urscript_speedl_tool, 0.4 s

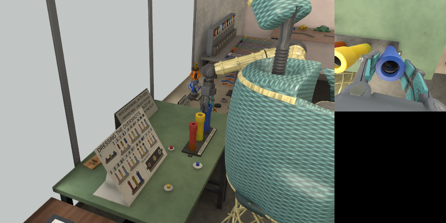R 248 887 1717, 1 100 -1, 57 0 82, 61. Base. Camera 1064, 0 47 88, 100 0 0

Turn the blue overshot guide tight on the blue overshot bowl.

speedl(in_tool([0.001, 0.001, 0.000, -0.02, 0.01, 1.89]), a=5)
rq_move(136)
set_base([0.000, 0.000, 0.000])
